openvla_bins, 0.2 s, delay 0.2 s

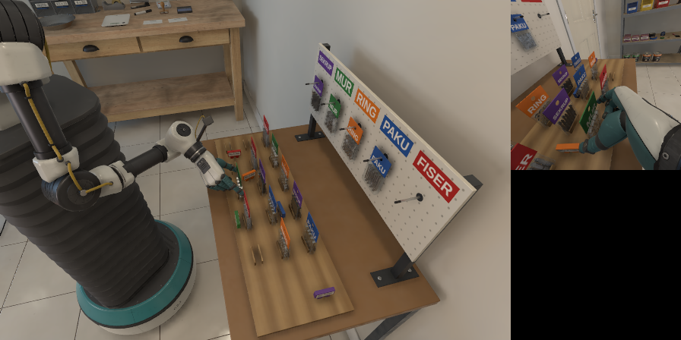R -56 33 870, 70 37 62, 23 69 -68, 60, tips 15 -4 125, 15 98 126, 6 43 74, -10 40 66, -21 39 59. Base. Camera 716, -1 -70 -71

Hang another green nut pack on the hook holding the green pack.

128 129 128 128 128 128 120 128 137 128 128 119 128 128 128 128 128 128 128 128 128 128 128 128 128
